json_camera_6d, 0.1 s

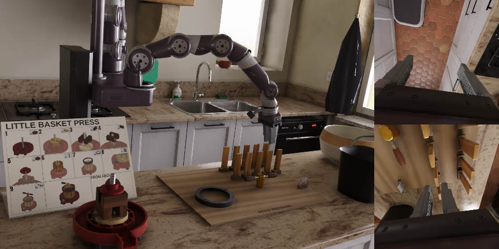R 354 65 1636, 8 93 35, -48 -27 83, 22. L -380 -311 2082, -10 96 26, -50 -27 82, 94. Base. Camera 623, 10 -96 -26
{"right": {"position": [0.354, 0.065, 1.636], "rotation": [-0.872, 0.237, -0.428, -0.483, -0.274, 0.832], "gripper": 0.022}, "left": {"position": [-0.380, -0.311, 2.082], "rotation": [-0.862, 0.047, -0.504, -0.497, -0.269, 0.825], "gripper": 0.094}, "base": [0.000, 0.000, 0.000]}

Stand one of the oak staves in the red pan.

{"right": {"position": [0.356, 0.074, 1.640], "rotation": [-0.872, 0.237, -0.428, -0.483, -0.274, 0.832], "gripper": 0.022}, "left": {"position": [-0.379, -0.311, 2.083], "rotation": [-0.862, 0.046, -0.504, -0.497, -0.269, 0.825], "gripper": 0.094}, "base": [0.000, 0.000, 0.000]}
